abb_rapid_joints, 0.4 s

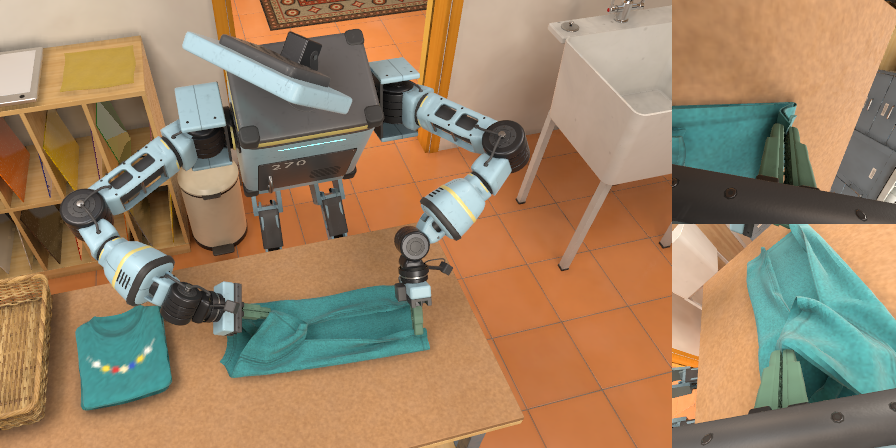R joints 106 64 -91 103 -45 53 -53, 477 -192 878, -5 82 -57, 93 -18 -33, 1. L joints 132 34 -123 110 -131 55 0, 588 150 841, 59 -6 -80, 80 -9 59, 4. Torso joints 372. Base. Camera 1260 -228 2048, -64 17 -75, 26 97 0
T_ROB_R: MoveAbsJ [105.8,63.6,-90.7,103.4,-44.6,53.1,-53.1], vmax, fine, tool0;
T_ROB_R: g_MoveTo 1.0;
T_ROB_L: MoveAbsJ [131.9,33.6,-122.5,110.3,-130.8,55.3,0.0], vmax, fine, tool0;
T_ROB_L: g_MoveTo 3.7;
Set_torso [372.1];
Set_base [0.0,0.0,0.0];

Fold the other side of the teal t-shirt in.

T_ROB_R: MoveAbsJ [104.0,63.5,-89.8,103.2,-44.4,53.3,-58.6], vmax, fine, tool0;
T_ROB_R: g_MoveTo 0.4;
T_ROB_L: MoveAbsJ [131.3,34.0,-122.5,111.1,-133.1,55.6,1.4], vmax, fine, tool0;
T_ROB_L: g_MoveTo 3.0;
Set_base [0.1,0.0,0.0];
